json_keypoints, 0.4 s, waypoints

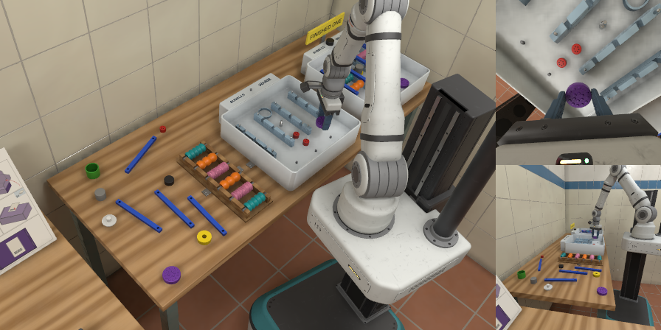R -118 -395 106, 1 0 -100, -37 -93 0, 49. Base. Camera 796 485 1255, -38 -54 -75, -85 51 7
{"arm": {"points": [-118.9, -395.1, 226.4, -105.3, -363.0, 106.5, -130.8, -426.8, 106.2]}, "base": [0.0, 0.0, 0.000]}

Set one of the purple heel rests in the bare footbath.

{"arm": {"points": [-147.0, -369.0, 187.8, -134.4, -341.6, 67.9, -157.8, -396.2, 67.7]}, "base": [0.6, 0.0, 0.000]}
